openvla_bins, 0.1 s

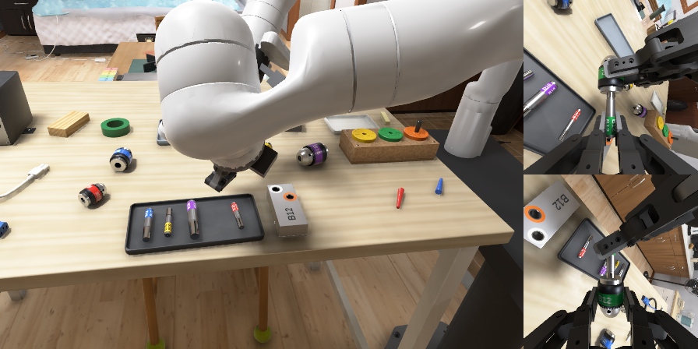R -72 -71 611, -36 93 -9, -48 -26 -84, 35. L -32 -27 567, 2 12 99, 54 -83 9, 10. Camera 413, 5 -83 -56

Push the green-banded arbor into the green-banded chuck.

130 129 127 128 128 128 0 128 127 128 128 128 128 0
